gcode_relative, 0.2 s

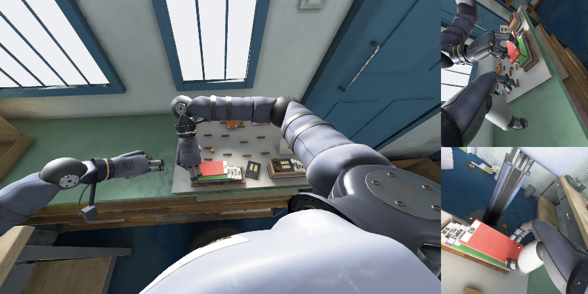R 377 -52 106, -5 -9 -100, -92 38 1, 40, tips 13 19 124, 24 73 125, 7 76 125, -10 43 56, -22 41 51. L 437 119 109, 38 -11 -92, 10 99 -8, 72, tips 15 -3 124, 24 -90 125, 6 -90 126, -10 -40 66, -21 -39 60. Base. Head -23 55. Camera 116 -28 597, 53 -22 -82, -39 -92 0

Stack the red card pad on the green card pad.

T1 G91 G1 X-0.2 Y-0.2 Z-12.0 A0.8 B-0.8 C0.5 S24.7
